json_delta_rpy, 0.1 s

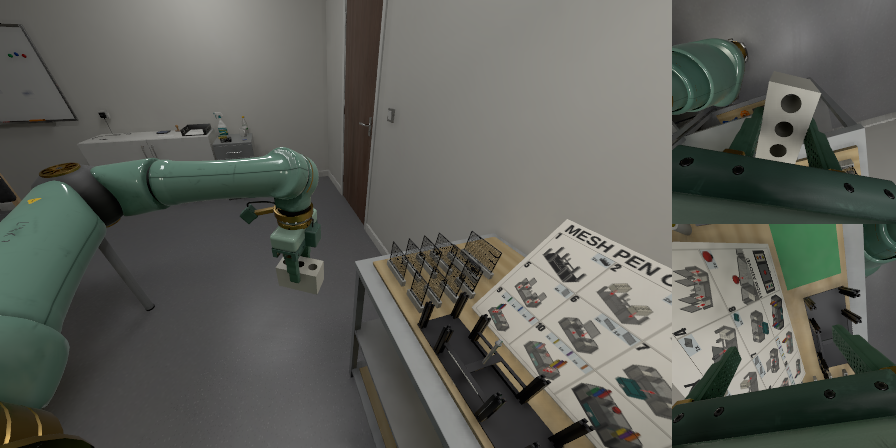R 431 -327 278, -1 -1 -100, -57 82 0, 110. L 439 242 199, 0 1 -100, 99 13 0, 46. Base. Camera 150 35 546, 76 33 -56, 39 -92 0

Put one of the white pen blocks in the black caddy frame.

{"left": {"position": {"x": 6.6, "y": -21.4, "z": -1.2}, "rotation": {"roll": 0.3, "pitch": -0.1, "yaw": 1.8}, "grip": 0.33}}
